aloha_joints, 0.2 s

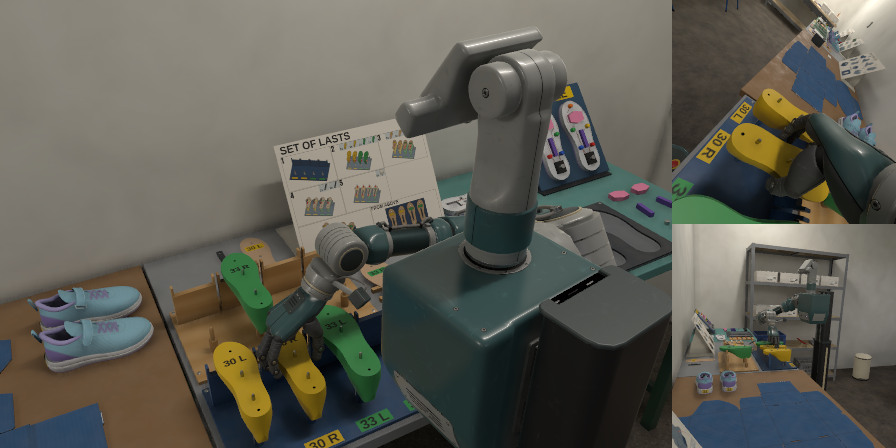R joints 57 29 -74 120 63 -66 3, 368 100 106, -2 -1 -100, 15 99 -1, 62, tips 15 8 125, 23 84 126, 6 85 125, -10 41 61, -22 40 55. Torso joints 714. Base. Camera -324 462 880, 71 -46 -53, -56 -83 -3
[0.992, 0.506, -1.293, 2.102, 1.098, -1.157, 0.056, 0.64, 0.015, 0.008, 0.125, 0.023, 0.084, 0.126, 0.006, 0.085, 0.125, -0.010, 0.041, 0.061, -0.022, 0.040, 0.055, 0.714, 0.000, 0.000, 0.000]

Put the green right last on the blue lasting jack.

[1.041, 0.500, -1.257, 2.095, 1.166, -1.192, 0.052, 0.73, 0.015, 0.004, 0.125, 0.023, 0.089, 0.126, 0.006, 0.089, 0.125, -0.010, 0.039, 0.064, -0.021, 0.038, 0.058, 0.714, 0.000, 0.000, 0.000]
